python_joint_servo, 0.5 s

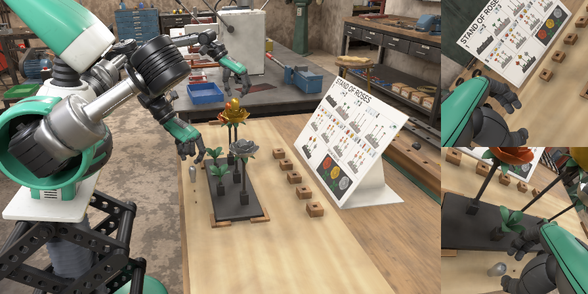R joints 132 -2 -109 116 88 -89 142, 362 66 99, 0 0 -100, 87 -49 0, 30, tips 15 24 124, 24 69 125, 6 69 125, -10 41 66, -21 39 59. L joints 134 75 -109 102 99 -63 3, 549 319 215, 0 0 -100, -91 41 0, 30, tips 15 -24 124, 23 -69 125, 6 -69 125, -10 -40 66, -21 -39 60. Torso joints 189. Base. Camera 360 -895 598, 9 89 -44, 99 -12 -4
right.servo_j([2.308, -0.032, -1.898, 2.020, 1.531, -1.561, 2.482])
right.gripper.move(0.030)
right.move_thumb(0.015, 0.024, 0.124)
right.move_index(0.024, 0.069, 0.125)
right.move_middle(0.006, 0.069, 0.125)
right.move_ring(-0.010, 0.041, 0.066)
right.move_little(-0.021, 0.039, 0.059)
left.servo_j([2.330, 1.302, -1.911, 1.779, 1.723, -1.095, 0.054])
left.gripper.move(0.030)
left.move_thumb(0.015, -0.024, 0.124)
left.move_index(0.023, -0.069, 0.125)
left.move_middle(0.006, -0.069, 0.125)
left.move_ring(-0.010, -0.040, 0.066)
left.move_little(-0.021, -0.039, 0.060)
torso.move(0.189)
base.move(0.000, 0.000, 0.000)

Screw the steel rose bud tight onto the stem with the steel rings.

right.servo_j([2.168, -0.022, -1.889, 2.017, 1.412, -1.635, 2.507])
right.gripper.move(0.036)
right.move_thumb(0.015, 0.021, 0.124)
right.move_index(0.024, 0.072, 0.125)
right.move_middle(0.006, 0.072, 0.125)
left.servo_j([2.336, 1.303, -1.907, 1.780, 1.725, -1.101, 0.054])
torso.move(0.187)
